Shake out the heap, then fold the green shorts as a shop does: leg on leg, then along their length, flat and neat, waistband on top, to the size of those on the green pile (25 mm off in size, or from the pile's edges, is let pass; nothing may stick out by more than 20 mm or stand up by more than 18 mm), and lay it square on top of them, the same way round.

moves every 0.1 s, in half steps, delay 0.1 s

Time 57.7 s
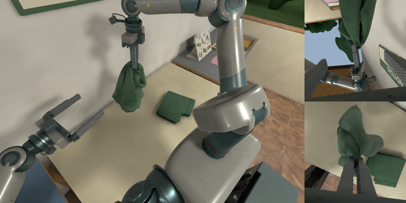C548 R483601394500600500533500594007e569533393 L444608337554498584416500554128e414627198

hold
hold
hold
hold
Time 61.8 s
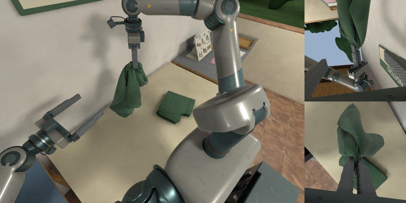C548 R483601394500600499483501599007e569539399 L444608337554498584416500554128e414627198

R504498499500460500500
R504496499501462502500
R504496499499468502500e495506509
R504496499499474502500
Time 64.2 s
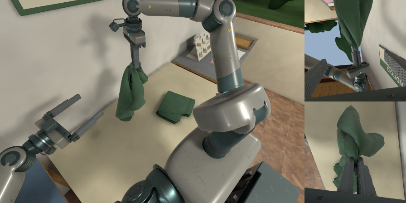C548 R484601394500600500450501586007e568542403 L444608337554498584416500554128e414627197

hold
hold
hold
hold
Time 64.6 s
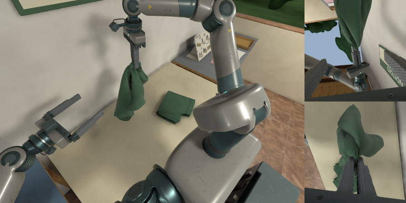C548 R484601394500600500450501586007e568542403 L444608337554498584416500554128e414627197

hold
hold
hold
hold
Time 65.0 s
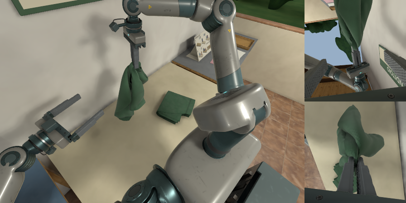C548 R484601394500600500450501586007e568542403 L444608337554498584416500554128e414627197

hold
hold
hold
hold
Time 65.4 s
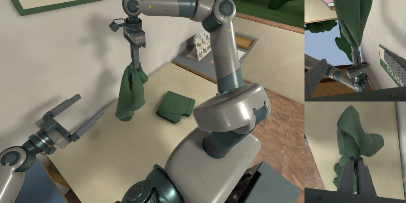C548 R484601394500600500450501586007e568542403 L444608337554498584416500554128e414627197

hold
hold
hold
hold
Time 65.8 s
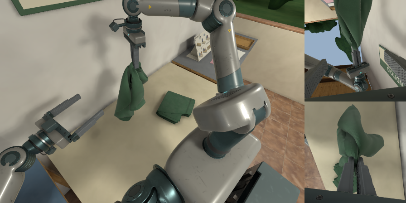C548 R484601394500600500450501586007e568542403 L444608337554498584416500554128e414627197

hold
R503498495 L494504492494500507500e500502500
R501500488 L484512483486502515500e500498500
R499500479 L471520476477502523500
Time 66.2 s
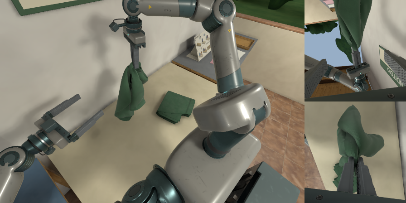C548 R484602394500600500450501586007e568542403 L443608336555500584416499555128e414627197

R499502473501502502500 L463526469473502530500
R498502470 L457530468470502533500
R496504468499502502500 L455532465468502535500
R494502467 L457530468468502535500
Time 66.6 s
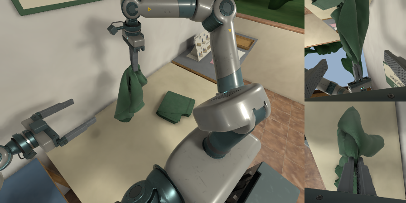C548 R483602389500600500451499587007e568540401 L436613331554524581418493557128e414624197

R494504467500502500500 L458530470468502533500
R493504465 L462528473470504533500
R493504463 L466526474474506534500
R492504461499500502500 L469522475480514534500
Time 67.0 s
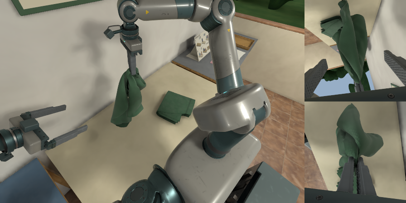C548 R481604383500600501452500587007e565540399 L428619326548549573421488560128e411624201

R492504459 L471518476487522534500
R490504454 L473516476491530533500
R488504451e473492476 L475516477493532533500
R484504450e472492474 L475516477493532533500e482502545
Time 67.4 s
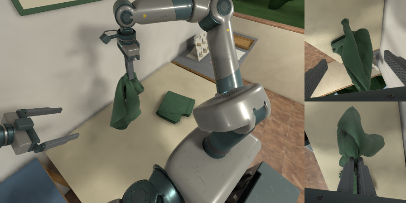C548 R479605376500600500452500588007e562539397 L422623322546564562434478571128e407626209

R485504448e470492473 L475516479495532534500e483496541
R485504446 L477514479495532534500e485496540
R485506446 L478514482493532533500e484500543
R483506446 L478514482493530533500
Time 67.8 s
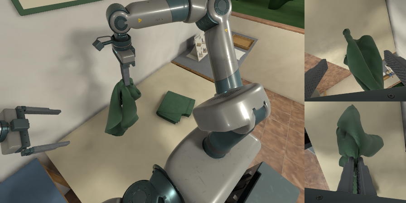C548 R475606366500600501452500588007e558536392 L417626318543575551455469584128e404626216

R483508446 L477514484493530533500
R482506445 L476512483493530533500
R482508443 L477514484493532533500e491488525
R484508444 L477514486493532533500e494474515
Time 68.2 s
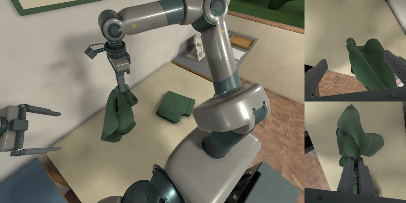C548 R471608357500600501452500588007e553536387 L412629315535584540478465591128e402626223

R486510444 L478516488493532533500e497466505
R487510449 L478516488495530534500e498468499
R486512451 L480518490494530531500e499472498
R488514451e477506484 L480518490490532528500e498472506
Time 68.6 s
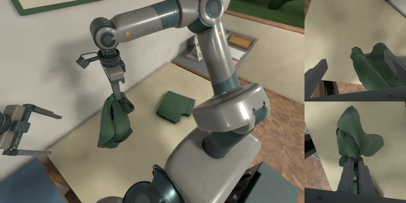C548 R468611347500600501452500588007e547535381 L408632313524592531504467594128e401620224

R488516451e468500471 L480520490487536524500e497470512
R490524454e468504471 L482524491486538521500e496470514
R489528456e468506471 L481526493484538521500e496470515
R491532456e467508477 L481528493484536521500e497474520
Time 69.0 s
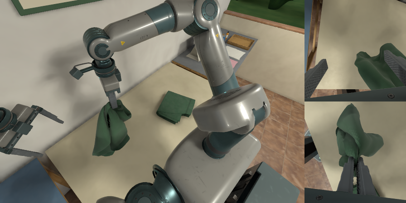C548 R466615339500600501452500588007e542535376 L403636311516597519529477593128e401615225

R491536456 L481530495484536521500e496476522
R493540457 L482532497484536521500e497476518
R492540459 L482532497484536521500e498476516
R495534464 L486528498487530517500e498482516
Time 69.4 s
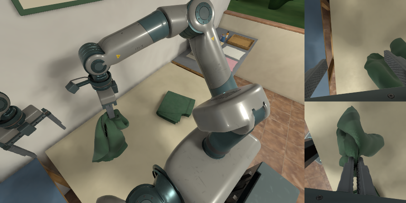C548 R463622331500600501452500588007e537537372 L399642310507600506552491585128e401610228

R497526472 L490520499490524514500e499486512
R500514484 L496512499e499490510
L500502500497506503500
hold
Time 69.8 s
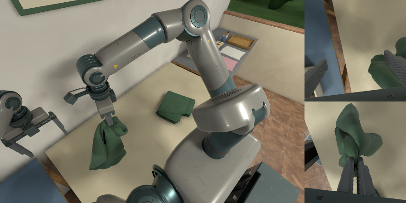C548 R462627326500600500452500588007e534538369 L397646310500600500563500577128e400607230

hold
hold
hold
hold
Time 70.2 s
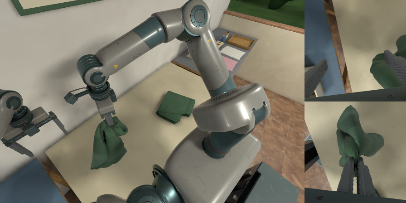C548 R462627326500600500452500588007e534538369 L397646310500600500564500577128e400607230

R502496499
hold
R502498501
R502498501
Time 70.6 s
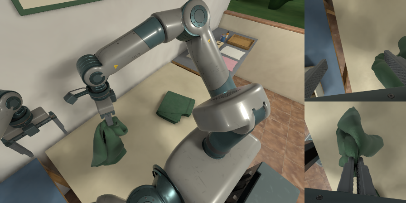C548 R462627326500600500452500588007e534538369 L397646310500600500563500577128e400607230

hold
hold
hold
R504500499
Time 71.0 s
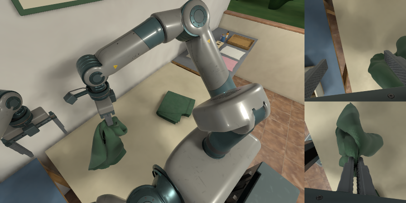C548 R462627327500600500452500588007e533538369 L397646310500600500563500577128e400607230

R503516503
R504540507
R502566515
R503582521
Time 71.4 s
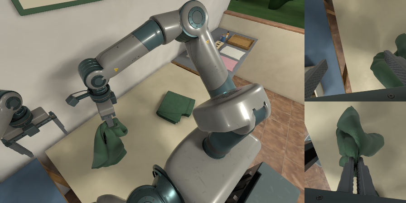C548 R462631327500600500452500588007e533539370 L397646310500600500563500577128e400607230

R503588526
R504588530498500501500e475536522
R503584534494500500500
R502580538489500501500
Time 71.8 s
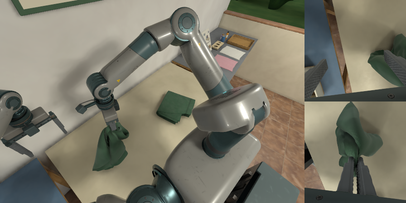C548 R462648332500600499452501588007e528545374 L397646310500600500563500577128e400607230

R503578544487500503500
R504578549487500503500
R502576554487500503500
R503574557485500502500
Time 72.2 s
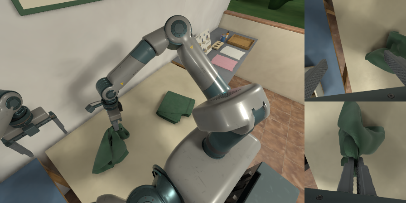C548 R462662340500600492452507587007e527553384 L397646310500600500563500577128e400607230

R504572561485500502500
R503570565485500502500
R505570568487500503500e511574567
R505568568487500503500e512576563
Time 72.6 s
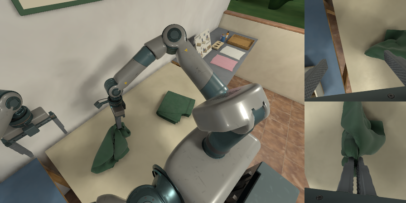C548 R461676351499598482452515587007e528566397 L397646310500600500563500577128e400607230

R505568566487500503500e514578562
R504568563485500502500e517584560
R506570564485500500500e516588556
R506570564487500501500
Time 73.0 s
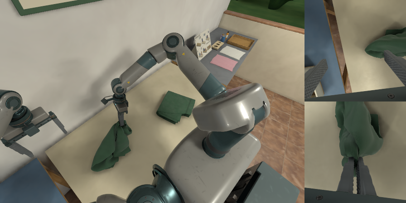C548 R462689363498597474452522585007e531579409 L397646310500600500563500577128e400607230

R506568564487500501500
R506570564487500503500
R508568564487500503500
R507566566489500503500
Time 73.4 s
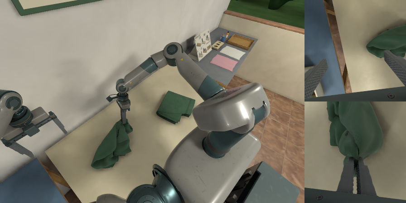C548 R462701375498594466452529583007e534594417 L397646310500600500563500577128e400607230

R507564566489500501500
R507562568487500501500
R506560570487500501500
R507558572487500501500
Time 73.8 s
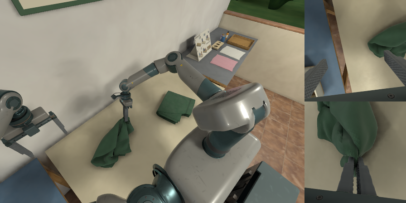C548 R463713387498591459452535580007e539610423 L397646310500600500563500577128e400607230

R507556574489500501500
R506552576489500501500
R505542566491500502500
R505530551493500502500
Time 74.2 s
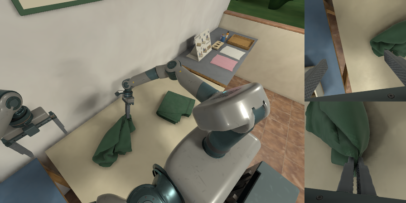C548 R463723400497588452451541577007e541624425 L397646310500600500563500577128e400607230

R503516528
hold
R501498502
hold
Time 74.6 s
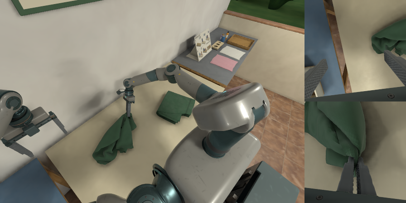C548 R463727405497587450451542576007e541630424 L397646310500600500563500577128e400607230

hold
R504498501
R504498499498502499540
R504498499498502499540
R504498499500500500535
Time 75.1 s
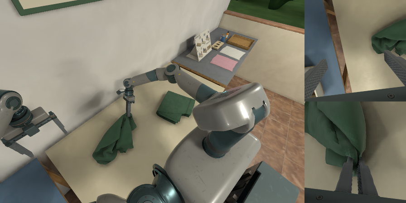C548 R463727405497587450451542576025e541630424 L397646310500600500563500577128e400607230

hold
R502498499
R502498499500500500500
hold
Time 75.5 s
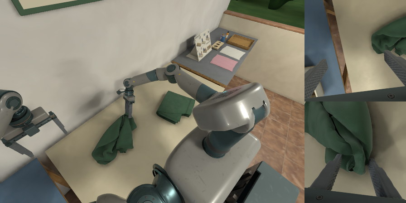C548 R463727405497587450451542576060e541630424 L397646310500600500563500577128e400607230

hold
hold
R503472511504500499507
R504446522506500500518
R505418535511500499500e502434507
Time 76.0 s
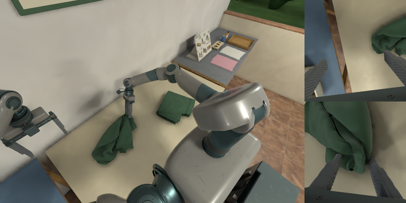C548 R463725406497587451452542577077e541630424 L397646310500600500563500577128e400607230

R511410536513498499506
R516416531516488502500
R522432525519476505504
R526446517521466506500
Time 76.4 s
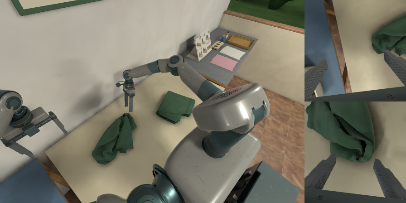C548 R465710412498591459448535578088e544617426 L397646310500600500563500577128e400607230

R527452514521462506505
R530454510521462506500
R533458507519460507504
R534462505519460507500
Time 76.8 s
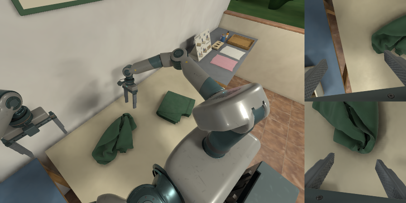C548 R469702415502596471430522568097e547606427 L397646310500600500563500577128e400607230

R534466503519460507505
R531468500521462508500e515452498
R532470498521462508504e516448496
R529474493521460506500e514456495
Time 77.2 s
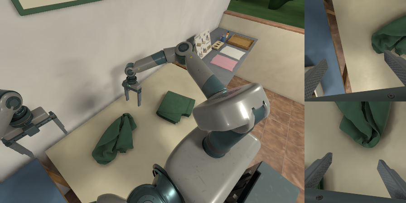C548 R475696415503599484415511551106e551597428 L397646310500600500563500577128e400607230

R527476493521460506504e514462495
R523480490517460507500e511472497
R520482489515460506503
R519484484509458505500
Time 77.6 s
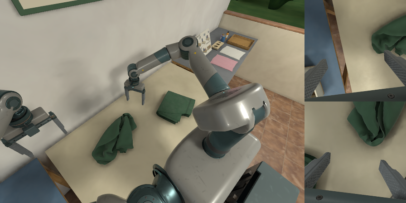C548 R479692414501600497404502529113e555589427 L397646310500600500563500577128e400607230

R519486482504456501503
R520486480500456500500
R520486480500456500500
R520488479500456500500
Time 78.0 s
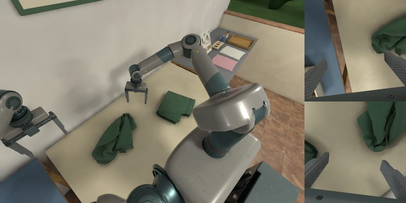C548 R482690411500600500400500502116e557586428 L397646310500600500563500577128e400607230

R520488479500456500505
R520488479500454500500e508496502
R522490479500454500503
R523492477500456500500
